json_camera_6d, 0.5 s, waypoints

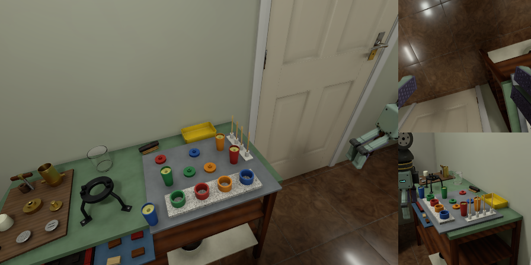R 443 70 464, 8 80 60, -100 6 6, 120. Base. Camera 596, -8 -80 -60
{"arm": {"position": [0.443, 0.070, 0.464], "rotation": [-0.010, 0.602, -0.799, -0.997, 0.056, 0.055], "gripper": 0.120}, "base": [0.000, 0.000, 0.000]}

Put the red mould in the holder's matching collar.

{"arm": {"position": [0.442, 0.070, 0.467], "rotation": [-0.010, 0.599, -0.801, -0.997, 0.058, 0.056], "gripper": 0.120}, "base": [0.093, 0.041, 0.000]}
